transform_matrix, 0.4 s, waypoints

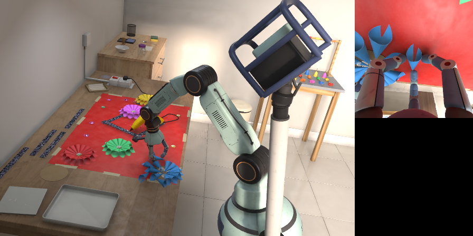R 362 -292 770, -20 -7 -98, -23 -97 11, 38, tips 0 -28 147, 23 14 147, -24 14 147. Base. Camera 218 1137 1722, 4 -89 -45, -99 -11 13
matrix: 0.954 -0.225 -0.197 0.362 -0.242 -0.968 -0.066 -0.292 -0.176 0.110 -0.978 0.770; gripper: 0.038; thumb: 0.000 -0.028 0.147; index: 0.023 0.014 0.147; middle: -0.024 0.014 0.147
base: 0.000 0.000 0.000

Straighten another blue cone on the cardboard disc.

matrix: 0.932 -0.303 -0.197 0.367 -0.318 -0.947 -0.048 -0.291 -0.172 0.107 -0.979 0.770; thumb: 0.000 -0.027 0.147; index: 0.023 0.013 0.147; middle: -0.023 0.014 0.147
